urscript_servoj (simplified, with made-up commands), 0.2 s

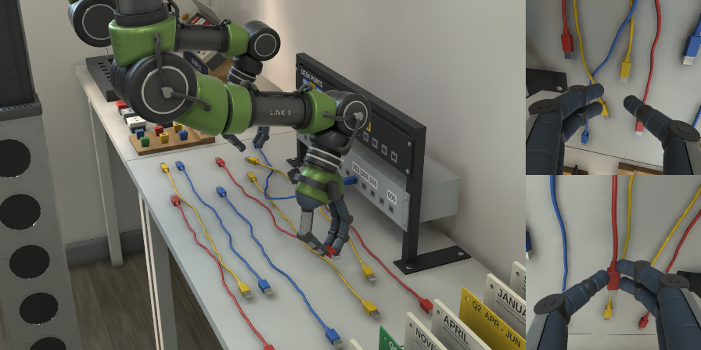R joints -6 -4 81 -11 -111 -8, 371 -222 863, 11 -8 -99, 96 27 8, 7, tips 0 -12 144, 12 11 146, -12 12 147. L joints -1 -4 86 -1 -111 0, 393 218 885, 18 1 -98, -98 4 -18, 22, tips 0 20 145, 12 -19 147, -12 -19 147. Torso joints 840. Base. Camera -118 -1195 1527, 32 84 -43, 93 -37 -3
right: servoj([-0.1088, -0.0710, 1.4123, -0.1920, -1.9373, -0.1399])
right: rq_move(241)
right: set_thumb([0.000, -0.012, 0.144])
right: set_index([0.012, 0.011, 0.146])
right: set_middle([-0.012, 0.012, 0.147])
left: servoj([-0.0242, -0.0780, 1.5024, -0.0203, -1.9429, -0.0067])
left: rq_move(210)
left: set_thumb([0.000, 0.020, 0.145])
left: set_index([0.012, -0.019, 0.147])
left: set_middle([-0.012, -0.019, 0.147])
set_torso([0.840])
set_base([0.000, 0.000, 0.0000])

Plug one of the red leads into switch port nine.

right: servoj([-0.1781, -0.0999, 1.4946, -0.2690, -1.9442, -0.2728])
right: rq_move(255)
right: set_thumb([0.000, 0.005, 0.136])
right: set_index([0.012, -0.002, 0.140])
right: set_middle([-0.012, -0.004, 0.140])
left: servoj([-0.0243, -0.0774, 1.5015, -0.0204, -1.9425, -0.0066])
left: rq_move(211)
left: set_index([0.012, -0.019, 0.146])
left: set_middle([-0.012, -0.019, 0.146])
